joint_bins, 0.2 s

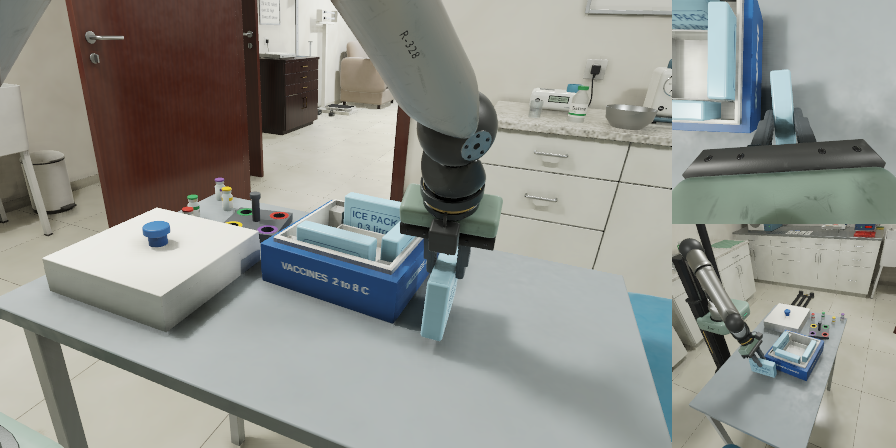R joints 56 31 22 106 10 26 -49, 524 -304 900, 42 1 -91, 4 -100 0, 28. Torso joints 467. Camera -23 -378 1190, 84 37 -40, 41 -91 3

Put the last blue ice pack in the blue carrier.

127 113 128 122 129 147 134 41 128
